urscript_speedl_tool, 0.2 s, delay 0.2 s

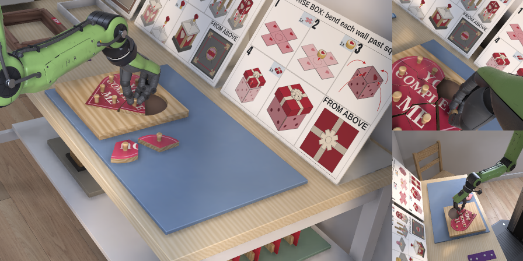R -71 742 1271, -6 100 1, 76 4 65, 4, tips 15 36 124, 24 56 126, 7 54 125, -10 41 60. Base. Camera 795, 5 54 84, 100 -9 0

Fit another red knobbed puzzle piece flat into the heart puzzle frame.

speedl(in_tool([0.004, -0.011, 0.001, 0.00, 0.00, 0.00]), a=5)
rq_move(255)
set_thumb([0.000, 0.000, 0.000])
set_index([0.000, 0.000, 0.000])
set_middle([0.000, 0.000, 0.000])
set_ring([0.000, 0.000, 0.000])
set_base([0.000, 0.000, 0.00])
